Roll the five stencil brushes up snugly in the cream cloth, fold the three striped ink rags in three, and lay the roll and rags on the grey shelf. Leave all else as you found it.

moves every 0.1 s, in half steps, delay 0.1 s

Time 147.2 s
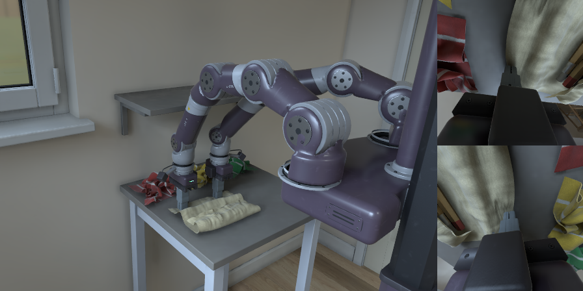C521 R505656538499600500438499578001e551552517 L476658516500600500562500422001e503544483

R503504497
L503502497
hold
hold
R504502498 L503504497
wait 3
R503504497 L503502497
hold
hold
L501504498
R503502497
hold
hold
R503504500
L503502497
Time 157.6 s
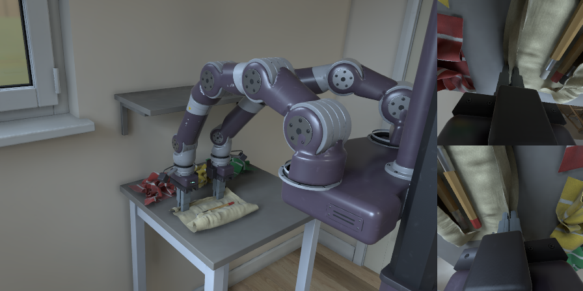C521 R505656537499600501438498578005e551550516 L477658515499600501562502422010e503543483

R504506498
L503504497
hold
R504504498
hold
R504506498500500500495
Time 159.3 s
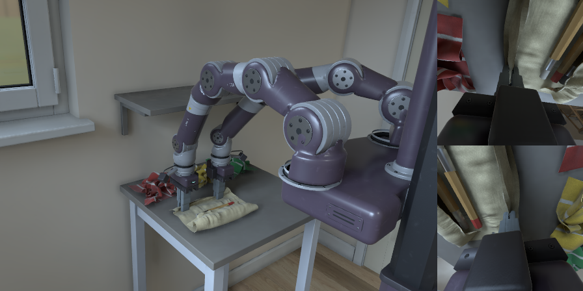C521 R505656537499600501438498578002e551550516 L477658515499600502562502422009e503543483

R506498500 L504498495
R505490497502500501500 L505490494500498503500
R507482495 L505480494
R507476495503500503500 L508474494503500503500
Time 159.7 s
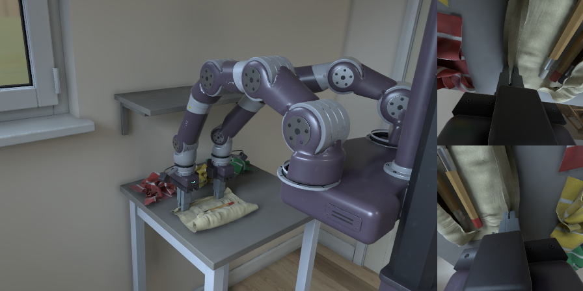C521 R506655537498600502438497578002e552547516 L477656514498600502563503422009e504540483

R510476495505500504500 L508472494505500504500
R508474494507500504500 L507472492506500505500
R507472492507500504500 L507474492506500505500
R508474491506500505500 L507474492506500505500
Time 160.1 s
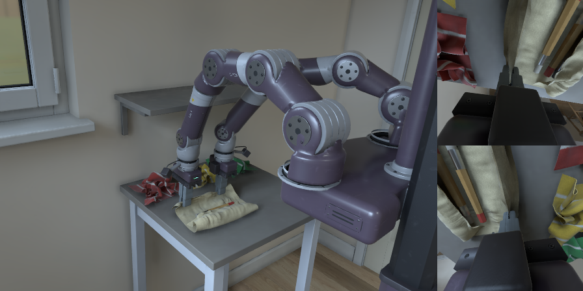C521 R507650535495600506438492578002e553541514 L479651513495600506563508423009e505533481

R509476492506500505500 L508476491505500504500
R511476491505500504500 L511476491505500504500
R512476489503500503500 L512478489505500504500
R510476488503500503500 L512478486
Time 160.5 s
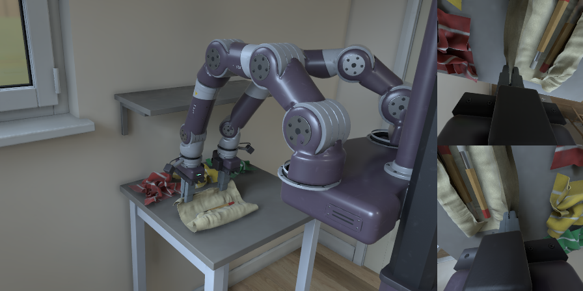C521 R509645533492599510438487578002e554534512 L480646511492599510562513423009e507527479

R512478486506500502500 L512478486503500503500
R512480486 L512478486503500503500
R512480486503500503500 L512480486505500504500
R513480488503500503500 L513480485
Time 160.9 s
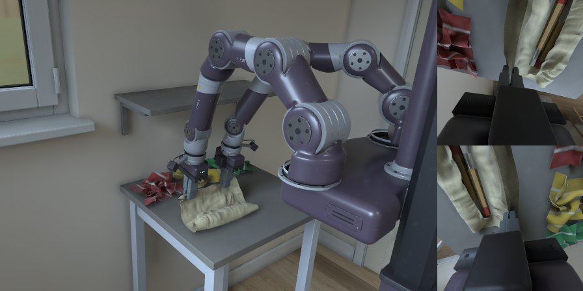C521 R511641531490599512438484577002e556529509 L482642509490599512562516423009e508522477

R516482485505500504500 L516482485503500503500
R514484483 L516484485503500503500
R514484483503500503500 L514484483505500504500
R517486483505500504500 L514486483505500504500
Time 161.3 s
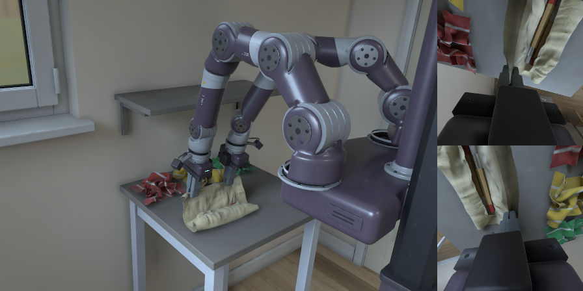C521 R513638527488598515439481577002e558524506 L485638506487598515562519424009e511518474

R516486482505500504500 L516486482503500503500
R516488482504500501500 L516488482503500503500
R514488483504500501500 L514488483503500503500
R512492489 L510492488
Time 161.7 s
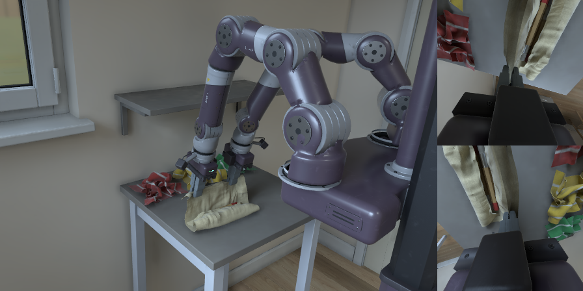C521 R516635524486597518439477576002e561521503 L488636502486597518561523424009e512515471

R509494492502500501500 L508494491502500501500
hold
hold
hold
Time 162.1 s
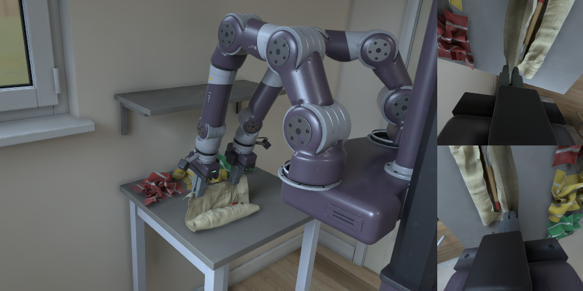C521 R517635523485597519439476576002e562520502 L489635501485597518561523424009e513514470

hold
hold
R504496495 L504496498500500503500
R505494494502500501500 L505494497
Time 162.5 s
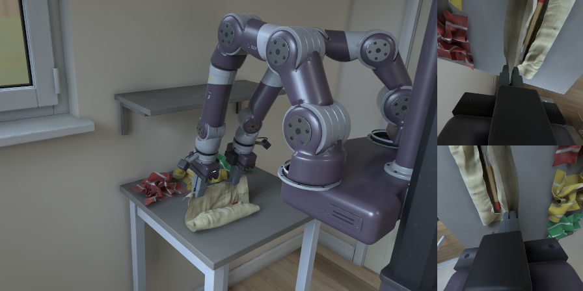C521 R517635523485597519439476576002e562520502 L489635501485597518561523424009e513514470

R509492489503500503500 L507490492502500504500
R512490486 L509488489503500503500
R513490485503500503500 L512490486503500503500
R515492486503500503500 L512494486503500503500
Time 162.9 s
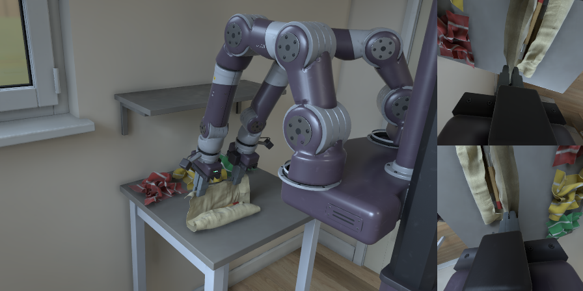C521 R519633520484597520440474575002e564519500 L490633499483597520560526425009e517514465

R514496483505500504500 L515496486505500504500
R516498482505500504500 L516496485505500504500
R517500483505500504500 L516498482505500504500
R517500483505500504500 L516502482505500504500
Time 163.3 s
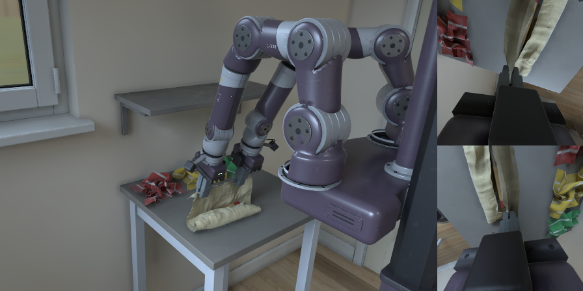C521 R521633517481595523440470574002e569519496 L493633496481595523560530426009e523515458

R517502483505500504500 L514502483505500504500
R514502483506500505500 L516502485506500505500
R514504483506500505500 L517504486507500504500
R514504483505500504500 L516506485505500504500e510504488
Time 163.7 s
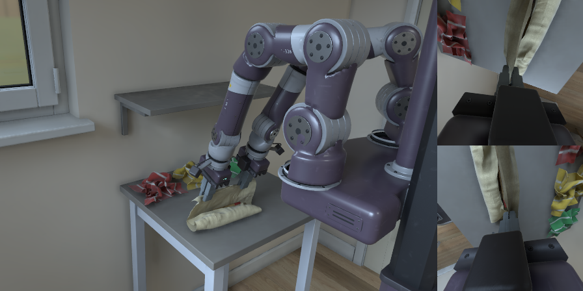C521 R524633514478594527441465573002e572520493 L495634493478594527559535427009e528518453

R513506485505500504500e511506491 L512508484505500504500e503500497
R513510488505500504500 L512510484503500505500e504504495
R513512488505500504500e508508494 L512510486503500505500e505506497
R512510486505500504500e501504496 L512510489503500503500e500506500
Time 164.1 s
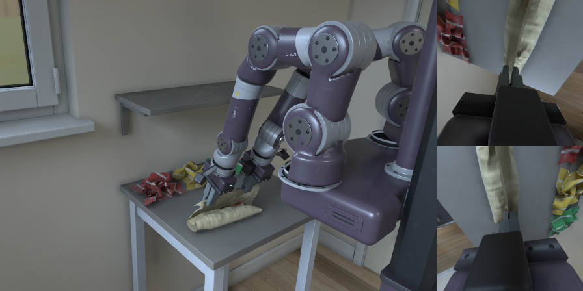C521 R526635511476592530442462572002e576522491 L497636490476592530558538428009e529519450

R509506489 L509506492503500503500e496502505
R507506492 L507506492e495502506
L504502495502500501500e496500505
R503500500
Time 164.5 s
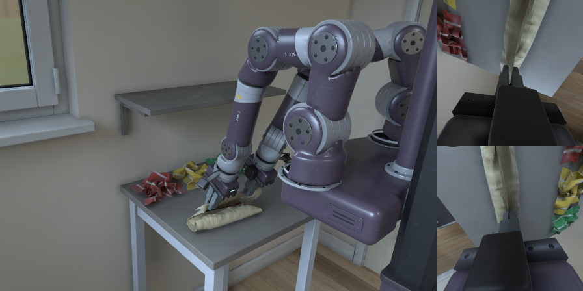C521 R528637509474591531443460571002e576524489 L499638488474591531557541428009e529520451

R503498500502500501500
Re518512497 Le499500502
hold
R503500500
